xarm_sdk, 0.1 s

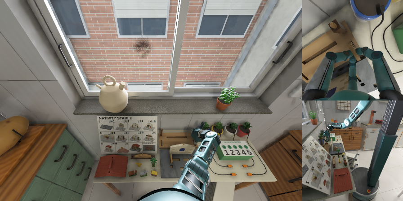R 635 -88 78, 24 -2 -97, -56 -82 -12, 3, tips 0 -6 150, 15 9 152, -5 3 151. Base. Head 25 43. Camera 105 35 884, 66 31 -68, 42 -91 0
arm.set_servo_cartesian([634.6, -87.6, 77.5, -172.7, -12.2, -36.1])
arm.set_gripper_position(18)
arm.move_thumb(0.0, -6.4, 149.7)
arm.move_index(15.0, 8.6, 152.0)
arm.move_middle(-5.1, 2.9, 150.9)
base.move(0.0, 0.0, 0.0)
head.move(25.1, 43.0)

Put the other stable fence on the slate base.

arm.set_servo_cartesian([634.5, -87.5, 78.6, -172.7, -12.1, -36.1])
arm.set_gripper_position(144)
arm.move_thumb(0.0, 14.4, 135.0)
arm.move_index(-18.4, -10.2, 126.0)
arm.move_middle(23.7, -13.7, 124.0)
